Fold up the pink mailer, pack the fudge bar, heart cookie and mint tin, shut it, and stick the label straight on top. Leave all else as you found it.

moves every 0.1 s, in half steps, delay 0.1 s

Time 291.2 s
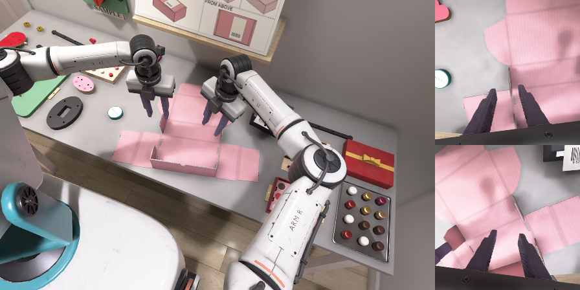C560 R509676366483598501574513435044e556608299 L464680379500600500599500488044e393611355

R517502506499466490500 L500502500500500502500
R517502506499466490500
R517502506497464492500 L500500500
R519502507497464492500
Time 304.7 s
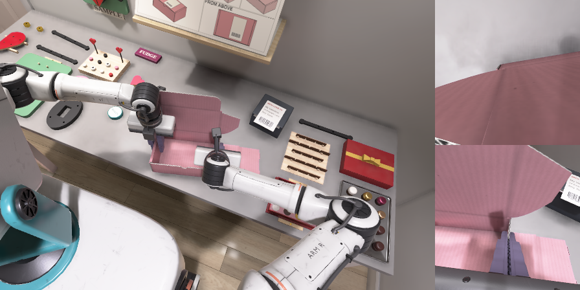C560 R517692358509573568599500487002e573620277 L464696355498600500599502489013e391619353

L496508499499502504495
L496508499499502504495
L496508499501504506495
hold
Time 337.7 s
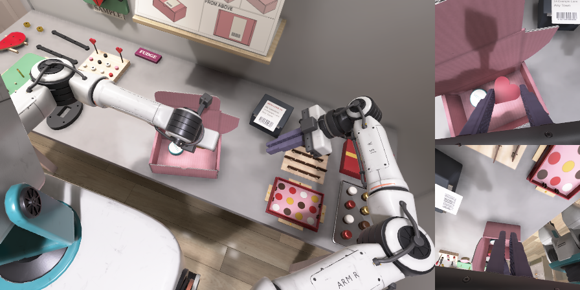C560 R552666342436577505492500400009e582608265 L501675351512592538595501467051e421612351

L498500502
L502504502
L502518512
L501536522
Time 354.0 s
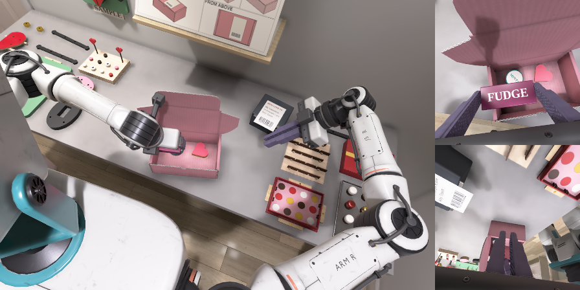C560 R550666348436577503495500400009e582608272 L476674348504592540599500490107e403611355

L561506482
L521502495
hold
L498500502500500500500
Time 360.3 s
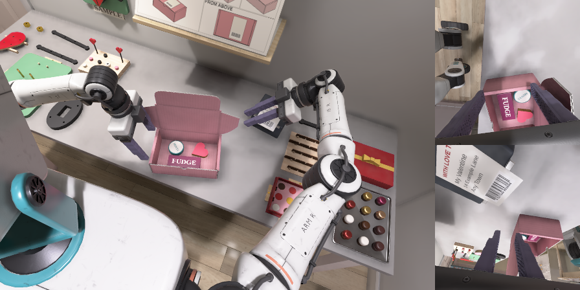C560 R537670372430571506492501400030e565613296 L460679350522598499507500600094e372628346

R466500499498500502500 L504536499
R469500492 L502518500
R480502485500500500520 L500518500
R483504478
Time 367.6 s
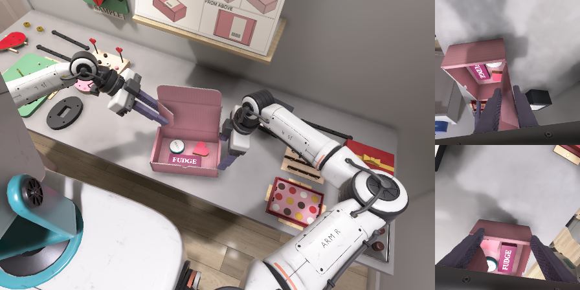C560 R518683346476597502492500400094e576603284 L474669369570571493508503600014e361633339

hold
hold
hold
hold
hold
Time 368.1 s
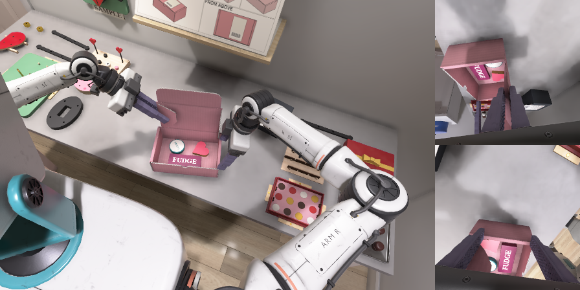C560 R518683346476597502492500400094e576603284 L474669369570571493508502600009e361633339

hold
hold
L500502502498498502497
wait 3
L502502502500498500500
hold
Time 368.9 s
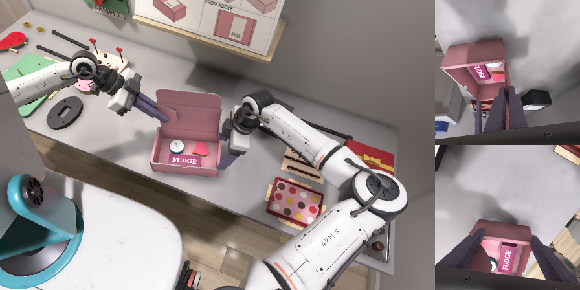C560 R518683346476597502493500400094e576603284 L474669369570571492508503600007e361633339

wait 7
L502502502498498500518
hold
hold
hold
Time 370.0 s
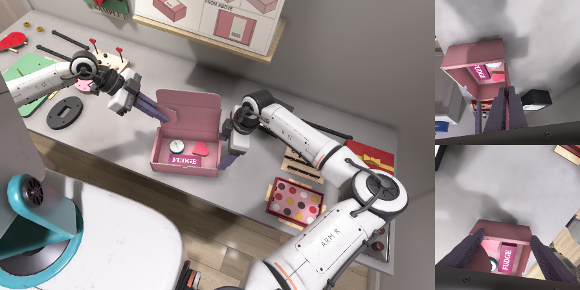C560 R518683346476597502493500400094e576603284 L474669369570571492508503600010e361633339

hold
hold
L495498505
L471472508
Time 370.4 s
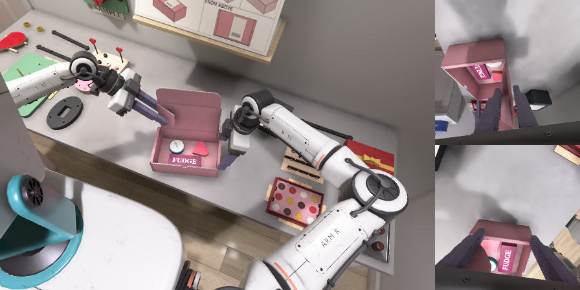C560 R518683346476597502493500400094e575603284 L474669368570571492508503600025e361633339

L444442511502500502540
L434426511503504504540
L440422510505508509540
R504522501501502508500 L452418512510512513540
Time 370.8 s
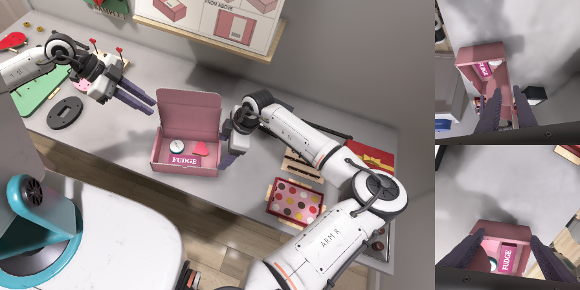C560 R518683346476597502493500400094e576603284 L462656370569572493509501600025e355627337

R504522501502502518500 L468414514515516520540
R502522500501502522500 L488416513517520522540
R502522500501502522500 L507424511517520524540
R502522500503502523500 L523434511515520524540
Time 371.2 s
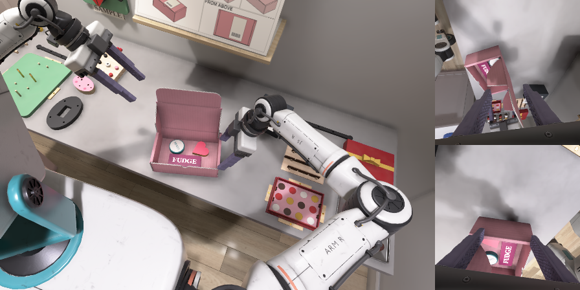C560 R518683346462592503493500400094e578606280 L456637372557582494522492597065e357616343

R504520501503502523500 L533444510515522524540
R504520501501502522500 L543462512515524524525
R502520500501502520500 L549480513513522524500
R502518500501502510500 L555498513513522524500
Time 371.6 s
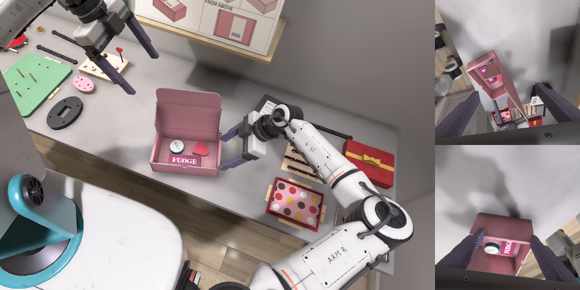C560 R518684346445583504492500400094e580612275 L464627374540592495540487591115e375605352

L561508514511524522500e587456512
L563512514511524522500e590448506
L561510514511524524500e589444496
L561510512509524523500e596446489
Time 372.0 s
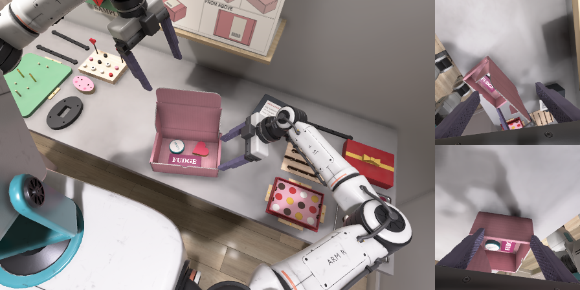C560 R518684346442581505492500400095e581614274 L477628377522598497558489581115e395595355

L563512514507524523500e608460480
R502518500 L562510516507524523500
L557510514505522523500
L535506509504514513500
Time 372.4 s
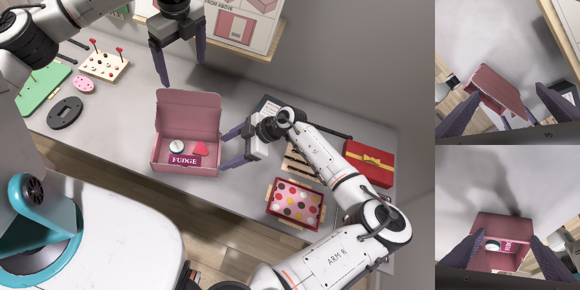C560 R518684346442581505492500400095e581613274 L490629379503600499573498568115e419585351

L513504506
hold
L500502502500500500500
hold
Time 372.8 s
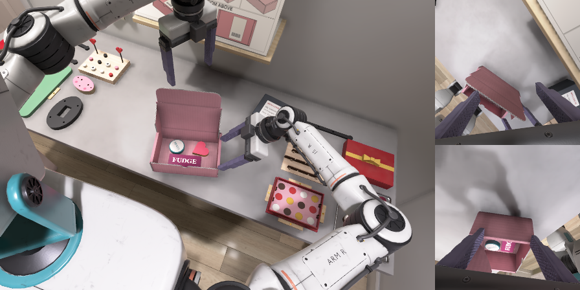C560 R518684346442581504492500400095e580613274 L492630380500600501576500565115e429583347

hold
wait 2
L501504504
hold
L501504504
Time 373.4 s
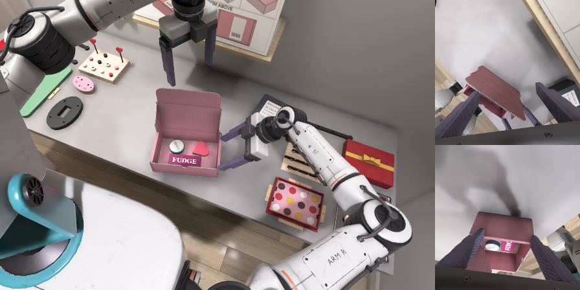C560 R518684346442581505492500400095e581613274 L492630380499600501576500565115e429583347

hold
hold
hold
L500524502
L498544500498498500500
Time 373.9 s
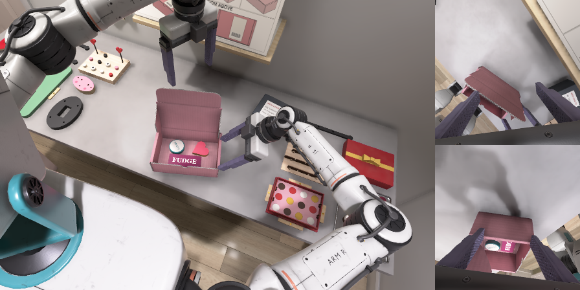C560 R518684346442581504492500400095e581613274 L493630380499600501576500565115e429584347

L497536479
L497516459
L497516449e466502512
L496518453e466498510
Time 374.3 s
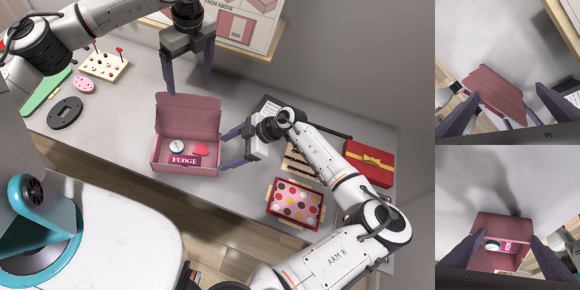C560 R518684346442581505492500400095e580613274 L492635375499600500575501566115e425587349

L497522465e475504509
L499528480
L500540486
L500552488
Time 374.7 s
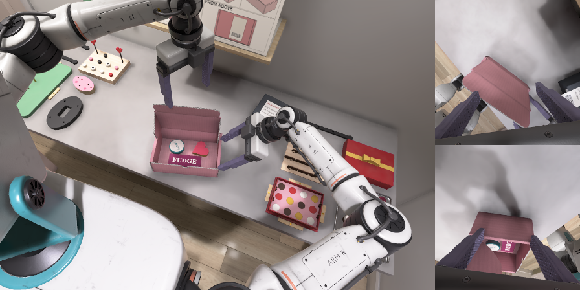C560 R518684346442581505492500400095e581614274 L491637366499600499575502566115e421587351

L499560492
L501556492
L501550494
L501544496
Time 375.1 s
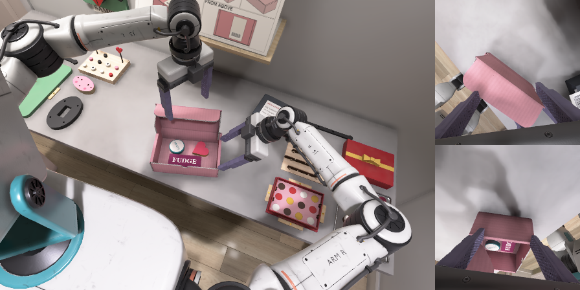C560 R518684346442581505492500400095e581614274 L491647363499600499575502566115e419592352

L500530500
hold
hold
L501504504502500498475
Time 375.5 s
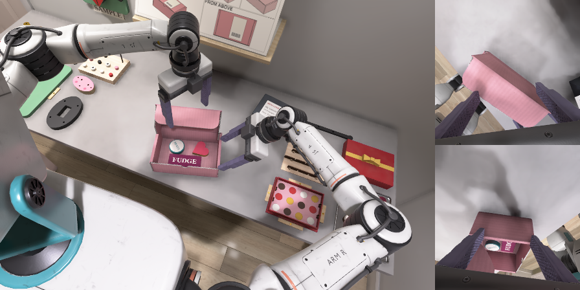C560 R518684346442581505492500400095e581614274 L491652362499600500575501566115e418594353

hold
hold
hold
hold
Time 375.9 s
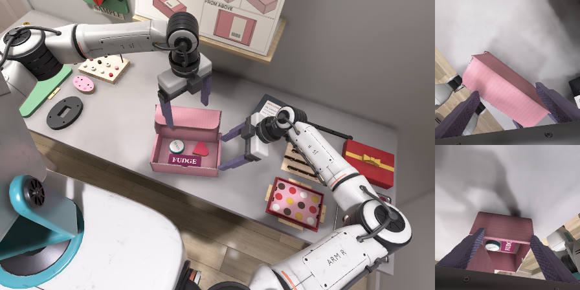C560 R518684346442581505492500400095e581614274 L491652362500600500575500566114e417594353

hold
hold
hold
L500522484500502500500
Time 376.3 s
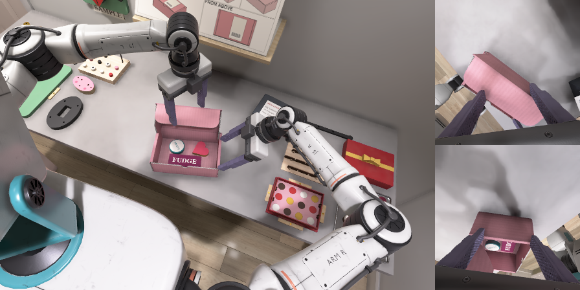C560 R518684346442581505492500400095e581614274 L491652362499600500575500566090e417594353

L499540466
L498552455
L498554455
L497556459
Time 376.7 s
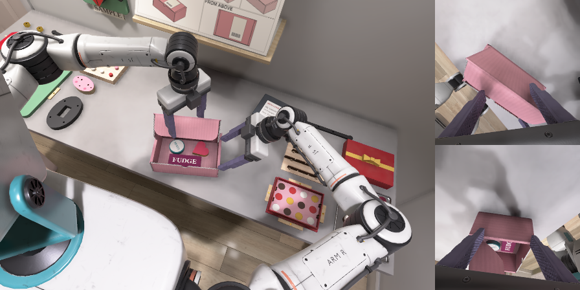C560 R518684346442581505492500400095e581614274 L490660354499600500576500565090e416598353

L497560461
L497560465
L498556469
L498554473
